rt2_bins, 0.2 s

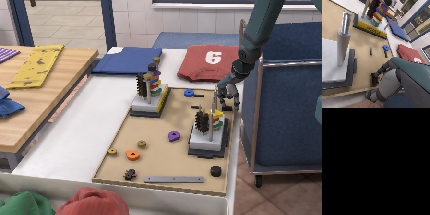R 143 -465 40, -3 22 -97, 14 -96 -22, 30, tips 15 16 125, 15 78 125, 6 43 74. Base. Camera 932 547 805, -38 -77 -52, -88 48 -5

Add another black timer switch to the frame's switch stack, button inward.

0 128 128 128 128 128 128 175 128 128 128 128 128 128 128 128 128 128 128 128
